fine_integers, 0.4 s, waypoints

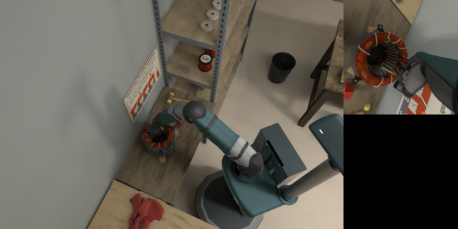R 364 -499 1012, -34 -55 -76, 87 13 -48, 0, tips 18 36 107, 20 52 108, 7 45 63. Base. Camera 443 246 2517, -11 -46 -88, -94 35 -6
36424,-49873,101237,17389,23117,-10597,0,1835,3629,10665,1963,5177,10842,672,4533,6321,0,0,0

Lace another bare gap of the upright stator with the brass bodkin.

36459,-49758,99989,16957,23478,-10757,0,1896,4133,10429,2024,4711,10578,674,4541,6322,-4,-2,-4
